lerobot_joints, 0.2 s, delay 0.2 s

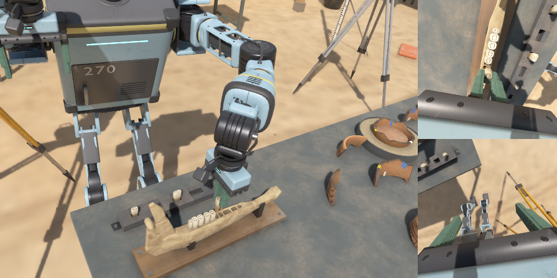R joints 144 50 -76 125 -53 107 -97, 327 -208 1161, 0 0 -100, 0 -100 0, 110. L joints 120 17 -96 59 96 -89 -39, 634 139 946, -2 0 -100, -99 -15 2, 14. Torso joints 411. Camera 1111 -160 1571, -69 36 -62, 38 92 11
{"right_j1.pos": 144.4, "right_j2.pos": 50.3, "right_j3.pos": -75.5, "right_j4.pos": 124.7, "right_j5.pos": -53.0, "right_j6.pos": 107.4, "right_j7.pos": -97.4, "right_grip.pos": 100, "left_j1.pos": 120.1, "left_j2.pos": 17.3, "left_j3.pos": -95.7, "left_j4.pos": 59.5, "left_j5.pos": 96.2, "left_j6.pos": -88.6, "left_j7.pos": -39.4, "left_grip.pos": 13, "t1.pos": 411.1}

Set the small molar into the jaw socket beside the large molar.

{"right_j1.pos": 144.4, "right_j2.pos": 50.3, "right_j3.pos": -75.5, "right_j4.pos": 124.7, "right_j5.pos": -53.0, "right_j6.pos": 107.4, "right_j7.pos": -97.4, "right_grip.pos": 100, "left_j1.pos": 119.0, "left_j2.pos": 17.4, "left_j3.pos": -95.9, "left_j4.pos": 59.5, "left_j5.pos": 95.2, "left_j6.pos": -87.4, "left_j7.pos": -39.6, "left_grip.pos": 0, "t1.pos": 411.2}
